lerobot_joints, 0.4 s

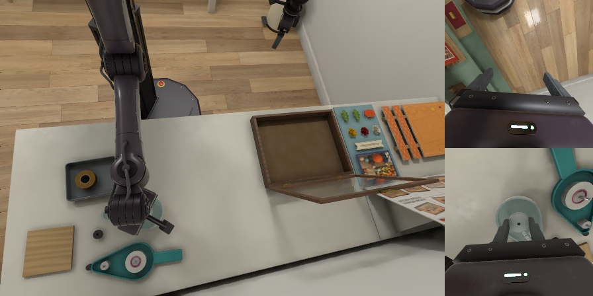R joints 2 4 63 87 5 -92 117, 253 -588 57, 0 0 -100, -7 -100 0, 41. L joints 6 1 10 84 -5 -90 -4, 481 286 48, 0 0 -100, 0 100 0, 110. Torso joints 871. Base. Camera 365 -578 777, 6 35 -94, 94 31 17
{"right_j1.pos": 2.1, "right_j2.pos": 4.1, "right_j3.pos": 62.6, "right_j4.pos": 87.5, "right_j5.pos": 4.7, "right_j6.pos": -92.1, "right_j7.pos": 116.6, "right_grip.pos": 37, "left_j1.pos": 6.3, "left_j2.pos": 1.0, "left_j3.pos": 9.5, "left_j4.pos": 84.0, "left_j5.pos": -5.1, "left_j6.pos": -90.3, "left_j7.pos": -4.5, "left_grip.pos": 100, "t1.pos": 871.3, "forward.pos": 0.0, "left.pos": 0.0, "turn_left.pos": 0.0}

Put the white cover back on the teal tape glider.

{"right_j1.pos": 6.0, "right_j2.pos": 13.2, "right_j3.pos": 63.3, "right_j4.pos": 81.6, "right_j5.pos": 4.8, "right_j6.pos": -96.1, "right_j7.pos": 114.3, "right_grip.pos": 1, "left_j1.pos": 6.3, "left_j2.pos": 1.0, "left_j3.pos": 9.5, "left_j4.pos": 83.9, "left_j5.pos": -5.1, "left_j6.pos": -90.3, "left_j7.pos": -4.5, "left_grip.pos": 100, "t1.pos": 871.3, "forward.pos": -0.2, "left.pos": 0.0, "turn_left.pos": 0.0}
